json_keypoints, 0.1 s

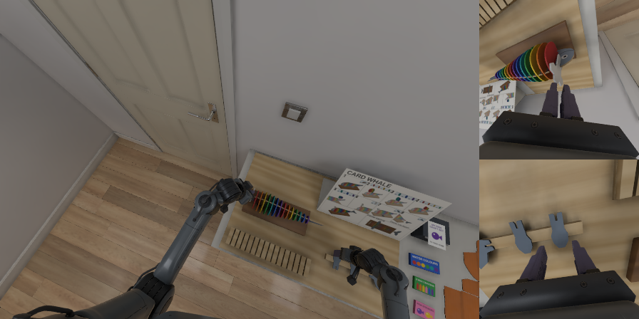R 210 -474 64, 0 0 -100, 24 97 0, 50. L 415 -11 231, 26 -37 -89, 73 68 -7, 11. Base. Camera 218 8 1041, 39 5 -92, 13 -99 0
{"right": {"points": [209.6, -473.6, 184.0, 201.1, -507.8, 64.1, 218.1, -439.8, 63.9]}, "left": {"points": [384.4, 32.6, 338.2, 426.6, -0.9, 229.8, 403.9, -22.0, 232.0]}, "base": [0.0, 0.0, 0.000]}

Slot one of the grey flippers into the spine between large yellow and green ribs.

{"right": {"points": [210.3, -473.5, 183.9, 201.8, -507.7, 64.0, 218.8, -439.7, 63.9]}, "left": {"points": [402.3, 61.7, 316.7, 435.6, 9.8, 212.6, 407.6, -3.5, 214.9]}, "base": [0.0, 0.1, 0.000]}
